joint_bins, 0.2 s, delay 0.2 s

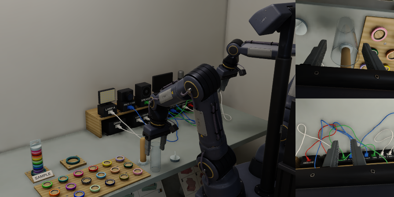R joints -26 -2 -5 100 -26 73 24, 406 -200 1049, 31 0 -95, 0 100 0, 22. L joints 2 -3 3 124 -25 53 14, 341 259 892, 14 0 -99, 0 100 0, 67. Torso joints 398. Base. Camera -702 1105 1593, 74 -58 -34, -61 -79 0

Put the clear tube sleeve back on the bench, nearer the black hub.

128 128 128 128 128 128 128 51 128 128 128 128 128 128 128 142 128 128 128 128
